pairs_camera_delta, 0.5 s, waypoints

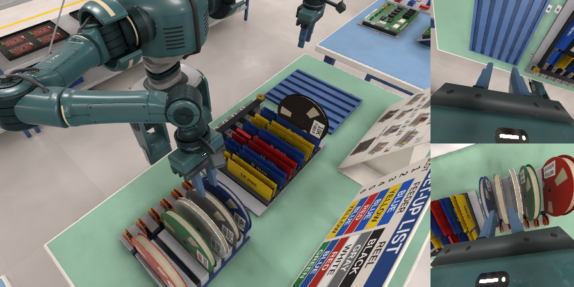R -19 93 645, 17 77 62, -69 54 -48, 27. L 315 -362 1027, 1 65 76, -60 61 -52, 40. Base. Camera 757, 1 -65 -76

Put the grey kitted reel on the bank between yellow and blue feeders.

R: position x=-1 y=+36 z=+41 rotation rx=+0.3 ry=-0.3 rz=-0.2 | L: position x=+0 y=+0 z=+0
